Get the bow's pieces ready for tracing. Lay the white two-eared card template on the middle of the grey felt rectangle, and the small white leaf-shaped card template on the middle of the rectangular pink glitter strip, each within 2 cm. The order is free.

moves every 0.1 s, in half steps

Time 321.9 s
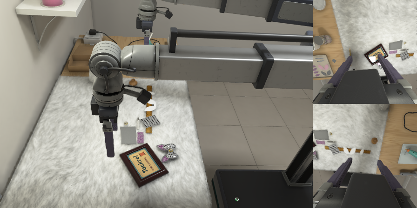C540 R493630485500600500495500600080e518567480 L476630362500600500495500600080e502567363

R502498499500500500460 L502498499
R502498499499502503460 L509498500500500504500
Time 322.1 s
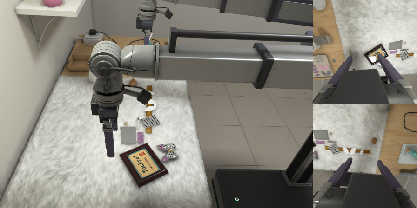C540 R493630485500600500495500600080e518567480 L476630362500600500495500600080e502567363

R504498498499504507460 L518496501500500509500
R506496498500508515460 L536496502500500520500
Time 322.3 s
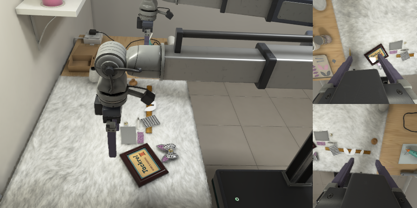C540 R493630485498600500497500600068e519567481 L478630362498600500495500600080e504567363

R508494494501512522464 L552492504497500529500
R510490493501516528500 L567486504497500538500
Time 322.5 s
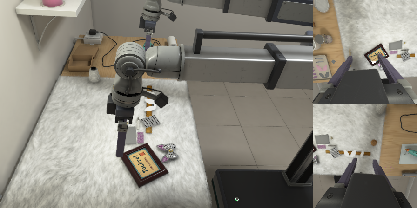C540 R493630484490599500501500600045e523567480 L483629362486599499495500600080e514567364

R512488493500516530500 L571478504499500542500
R512484493501516532500 L573472503499500542500
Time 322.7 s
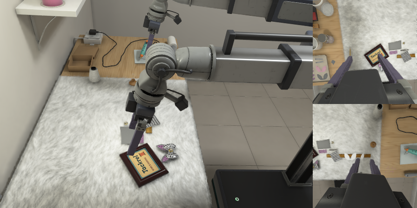C540 R494629484480598501507500600032e530567478 L490627363472596499495500600080e529567365

R510480493503516532500 L573466503497500543500
R509478492503518532500 L574460505497500543500
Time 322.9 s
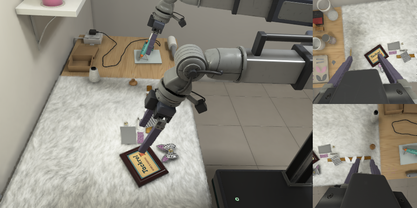C540 R495627483470595504513500599032e537567477 L497624363459591498495500600080e544567365

R510474493505518531500 L574454505497500543500
R512472493505518531500 L573450503499500542500
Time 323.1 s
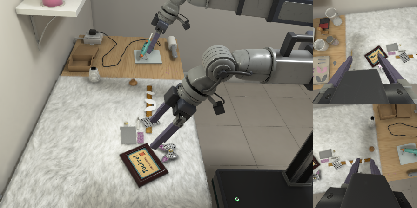C540 R496625482461592507518500598032e544567474 L504620363447585497495500600080e559567366

R510470493506516530500 L569448503498500540500
R508472494507514525500 L558452503497500534500
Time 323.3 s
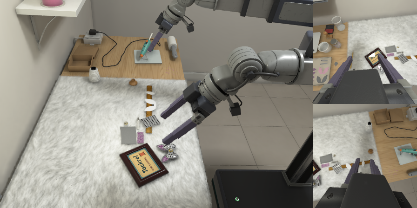C540 R497622482453587511524500597032e550567472 L511615364436577497495500600080e573567366

R505478496503510518500 L543462503498500525500
R503486497502506510500 L524476500500500515500
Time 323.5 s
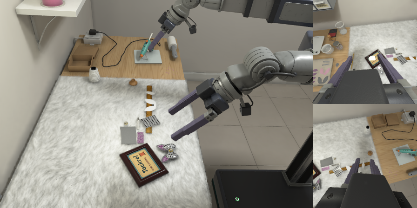C540 R498620481448585514527500596032e554567469 L515612364431572497495500600080e582567367

hold
R500496500501500502500 L502496499
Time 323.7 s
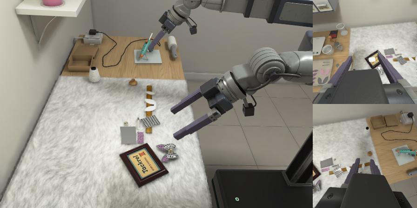C540 R498620481448584515527500596032e555567469 L515612364429571497495500600080e584567367

R500498500
hold
hold
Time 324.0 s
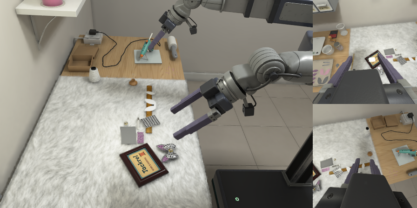C540 R498620481447584515527500596032e555567469 L515612364429571497495500600080e584567367

hold
R500502500 L500502500
R500508500e500510500 L500508500e500510500
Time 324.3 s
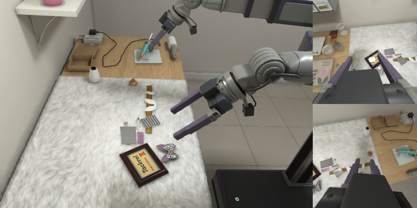C540 R498620481447584515527500596032e555567469 L515612364429571497495500600080e584567367

R500520500e500522500 L500520500e500522500
R502532499e502534499 L500532500e500534500
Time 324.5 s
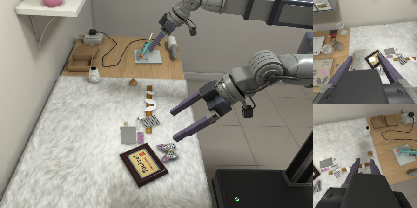C540 R498622481447584515527500596032e555569469 L515614364429571497495500600080e584569367

R502544499e500544500 L500544500e500544500
R500552500e496548500 L500554500e497548499
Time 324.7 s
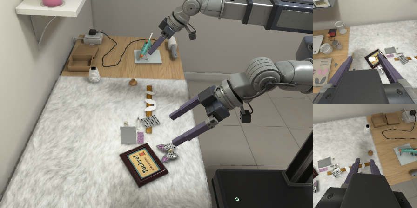C540 R498627481448584515527500596032e556573469 L515619364429571497495500600080e584573367

R500562500e492550501 L502562499e494550501
R500562500e492550501 L502560499e494550501
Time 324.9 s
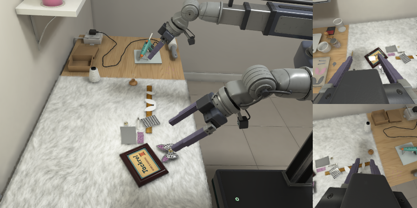C540 R498632481449585514527500596032e555578469 L515624364430572497495500600080e584578367

R500560500e494550501 L500560500e496550500
R500556500e500550500 L500556500e498550501
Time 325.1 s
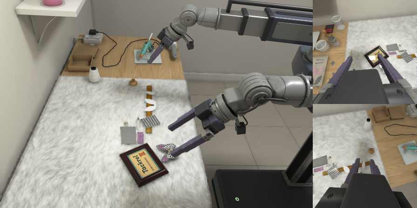C540 R498637481449585514527500596032e554583469 L515629364431572497495500600080e584583367

R500558500e498550501 L500558500e497550499
R500558500e498550501 L502556499e500550500
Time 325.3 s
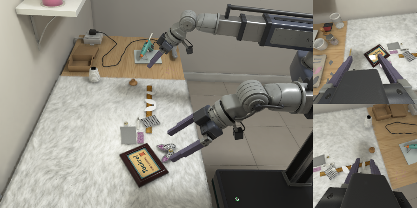C540 R498642481449585514527500596032e554588469 L515634364431572497495500600080e583588367

R502556499e500550500 L502556499e500550500
R502556499e500550500 L500554500e500550500
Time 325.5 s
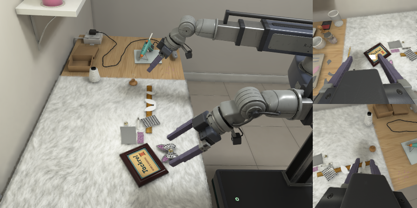C540 R498646481449585514527500596032e554593469 L515638364431572497495500600080e583593367

R502556499e500550500 L500554500e500550500
R500558500e498550501 L500556500e498550501
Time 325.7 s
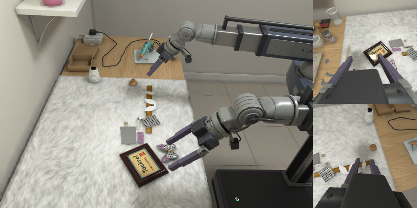C540 R498651481449585514527500596032e555598469 L515643364431572497495500600080e583598367

R500556500e498550501 L500556500e500550500
R500556500e498550501 L500556500e498550501
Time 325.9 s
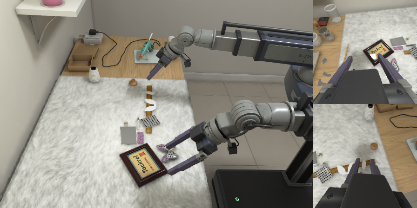C540 R498656481449585514527500596032e555603469 L515648364431572497495500600080e583603367

R500558500e498550501 L500556500e498550501
R500556500e498550501 L502554499e500550500
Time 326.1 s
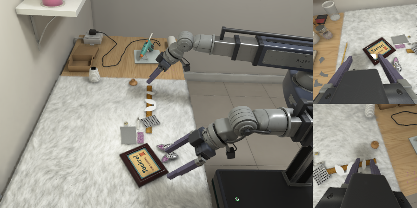C540 R498662481449585514527500596032e555608469 L515654364431572497495500600080e583608367

R500556500e498550501 L502556499e500550500
R500556500e500550500 L502554499e500550500
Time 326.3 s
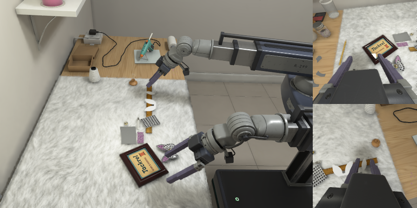C540 R498667481449585514527500596032e555613469 L515659364431572497495500600080e584613367

R500552500e502550499 L500550500e500550500
R500544500e507550497 L500542500e504550500
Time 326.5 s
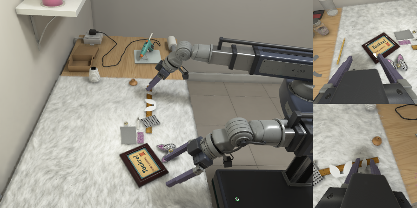C540 R498671481449585514527500596032e555618469 L515663364430572497495500600080e584618367

R502530499e507536497 L500530500e504536500
R502514499e504518498 L500514500e503518501
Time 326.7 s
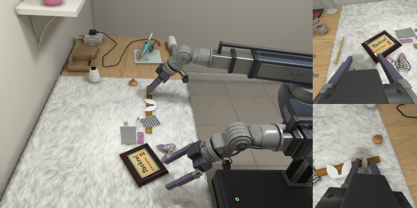C540 R498675481447584515527500596032e555622469 L515667364429571497495500600080e584622367

hold
R500498500
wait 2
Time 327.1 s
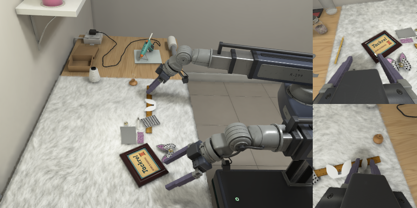C540 R498675481447584515527500596032e555623469 L515667364429571497495500600080e584623367

R500500500
R500504500498500496500
R498508501499502492500
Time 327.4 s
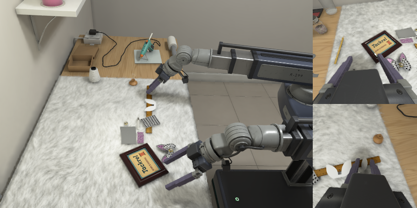C540 R498675481448584514527500596032e555623469 L515667364429571497495500600080e584623367

R498510501498502490500
R498510501498502490500
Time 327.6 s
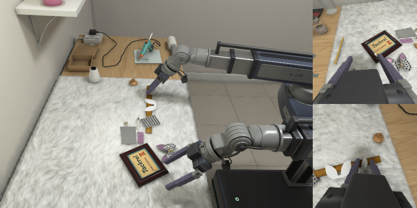C540 R498677481451586514528500596032e553623469 L515667364429571497495500600080e584623367

R500508500497500493500
R500506500497500493500
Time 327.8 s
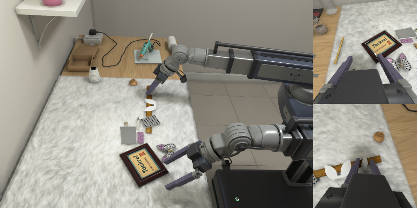C540 R497677481454588513528500596032e551623470 L515667364429571497495500600080e584623367

R500506500499500494500
R500504500499500494500
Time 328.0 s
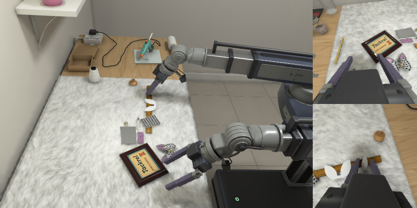C540 R497678481455588513528500596032e550623470 L515667364429571497495500600080e584623367

R500498500501500502500
hold
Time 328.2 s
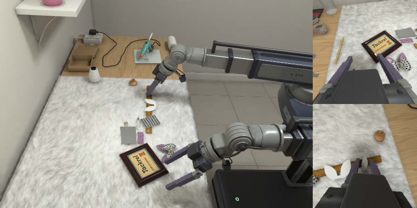C540 R497678481456589513528500596032e550622470 L515667364429571497495500600080e584622367

hold
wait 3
R500498500500500500489
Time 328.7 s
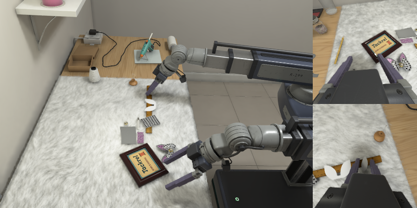C540 R497678481455588513528500596032e551623470 L515667364429571497495500600080e584623367

hold
hold
hold
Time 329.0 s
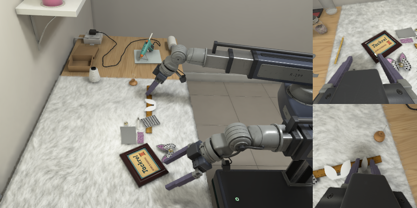C540 R497678481455588513528500596032e551623470 L515667364429571497495500600080e584623367

hold
hold
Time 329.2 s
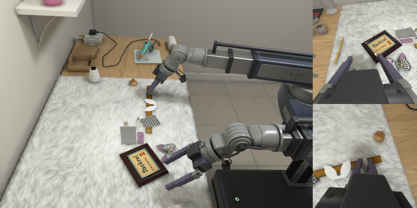C540 R497678481455588513528500596021e551623470 L515667364429571497495500600080e584623367

R502496499499500503500
R502492499501500506500
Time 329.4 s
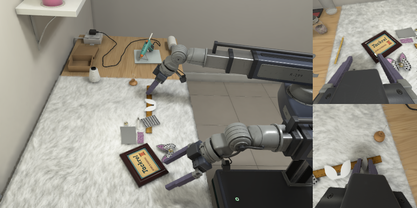C540 R497678481454588513528500596021e551623470 L515667364429571497495500600080e584623367

R502486499503500512500
R500480500505500515500
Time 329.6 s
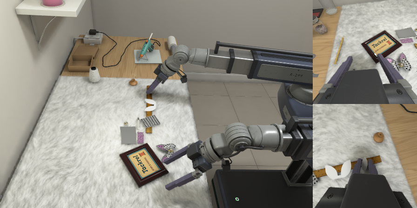C540 R497677481451586514528501596021e553623469 L515667364429571497495500600080e584623367

R502476499506500519500
R502476499505500517500
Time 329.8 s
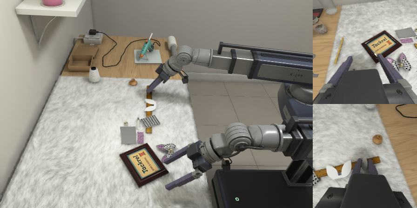C540 R497675481447583515528501596021e556623469 L515667364429571497495500600080e584623367

R502480499504500514500
R500488500501500508500
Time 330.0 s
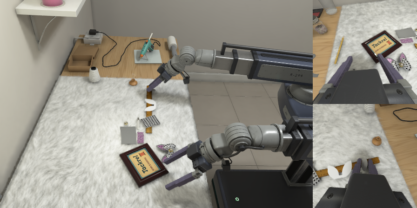C540 R498673481443580516528500596021e558623468 L515667364429571497495500600080e584623367

hold
hold
hold
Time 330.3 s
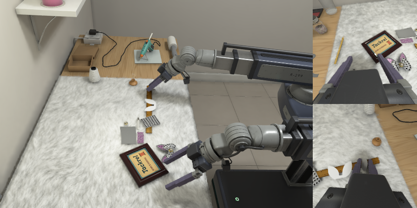C540 R498672481441579516528501596021e559623468 L515667364429571497495500600080e584623367

R500498491502494499500
R498498481503486501500
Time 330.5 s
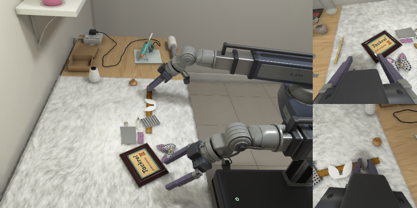C540 R498672480441579516526500597021e559623468 L515667364429571497495500600080e584623367

R498498464503474501500
R495498452500466500500
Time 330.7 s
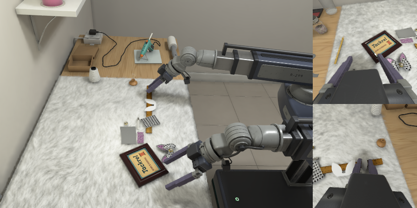C540 R497672478440579512520500598021e560623467 L515667364429571497495500600080e584623367

R495498443500460500500
R494498441500458500500
